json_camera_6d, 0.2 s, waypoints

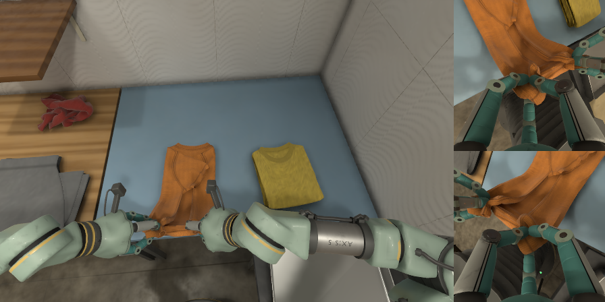R -62 182 567, -52 24 82, 85 26 46, 2, tips 0 -9 143, 8 2 142, -8 4 143. L -177 183 566, 48 16 86, 83 -39 -39, 3, tips 0 8 145, 8 -4 146, -9 -6 146. Base. Camera 729, 0 -52 -86
{"right": {"position": [-0.062, 0.182, 0.567], "rotation": [0.108, -0.935, 0.337, 0.849, 0.263, 0.458], "gripper": 0.002, "thumb": [0.000, -0.009, 0.143], "index": [0.008, 0.002, 0.142], "middle": [-0.008, 0.004, 0.143]}, "left": {"position": [-0.177, 0.183, 0.566], "rotation": [-0.277, -0.906, 0.319, 0.832, -0.392, -0.393], "gripper": 0.003, "thumb": [0.000, 0.008, 0.145], "index": [0.008, -0.004, 0.146], "middle": [-0.009, -0.006, 0.146]}, "base": [0.000, 0.000, 0.000]}

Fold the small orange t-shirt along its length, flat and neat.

{"right": {"position": [-0.062, 0.164, 0.537], "rotation": [0.195, -0.869, 0.455, 0.844, 0.385, 0.373], "gripper": 0.021, "thumb": [0.000, 0.012, 0.129], "index": [-0.019, -0.011, 0.119], "middle": [0.019, -0.011, 0.118]}, "left": {"position": [-0.177, 0.165, 0.536], "rotation": [-0.335, -0.857, 0.392, 0.816, -0.471, -0.334], "gripper": 0.033, "thumb": [0.000, -0.019, 0.126], "index": [-0.025, 0.015, 0.114], "middle": [0.023, 0.013, 0.116]}, "base": [0.000, 0.000, 0.000]}
